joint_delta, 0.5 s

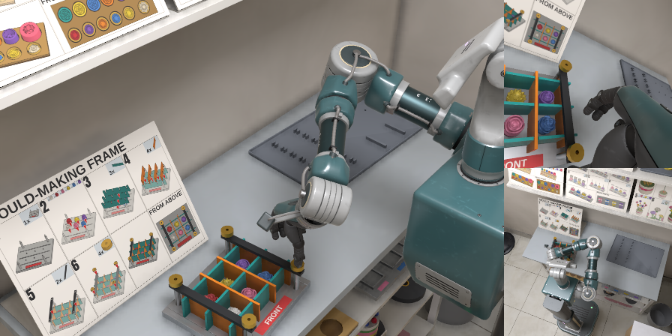R joints 106 -9 -95 116 82 -108 147, 332 147 142, 0 -1 -100, 90 -44 0, 70, tips 15 4 124, 24 89 125, 7 89 125, -10 40 66, -22 40 59. Torso joints 667. Base. Camera -220 868 1034, 53 -59 -61, -75 -66 -1

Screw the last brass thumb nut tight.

R521605539563378662118501t500500500i500500500m500500500l500500500 B500500500
